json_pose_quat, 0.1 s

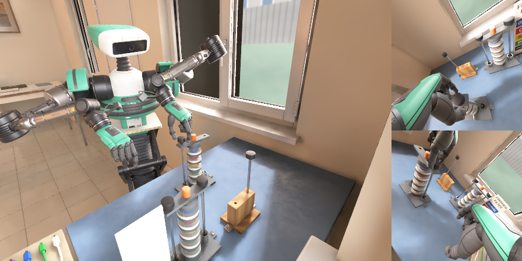R 453 -74 214, 1 0 -100, 76 64 1, 49, tips 15 3 124, 15 90 125, 6 44 75, -10 40 66, -22 39 59. L 447 135 255, -1 -2 -100, -77 -64 2, 26, tips 15 -18 124, 15 -75 125, 6 -43 74, -10 -40 66, -21 -39 59. Base. Camera 1095 -56 583, -85 33 -41, 38 92 -5
{"right": {"position": [0.453, -0.074, 0.214], "rotation": [0.007, 0.422, 0.907, 0.001], "gripper": 0.049, "thumb": [0.015, 0.003, 0.124], "index": [0.015, 0.090, 0.125], "middle": [0.006, 0.044, 0.075], "ring": [-0.010, 0.040, 0.066], "little": [-0.022, 0.039, 0.059]}, "left": {"position": [0.447, 0.135, 0.255], "rotation": [0.010, 0.906, -0.424, 0.001], "gripper": 0.026, "thumb": [0.015, -0.018, 0.124], "index": [0.015, -0.075, 0.125], "middle": [0.006, -0.043, 0.074], "ring": [-0.010, -0.040, 0.066], "little": [-0.021, -0.039, 0.059]}, "base": [0.000, 0.000, 0.000]}

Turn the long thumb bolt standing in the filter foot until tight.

{"right": {"ring": [-0.010, 0.040, 0.065], "little": [-0.021, 0.039, 0.059]}, "left": {"rotation": [0.010, 0.921, -0.390, 0.001], "thumb": [0.015, -0.019, 0.124], "middle": [0.006, -0.044, 0.074]}}
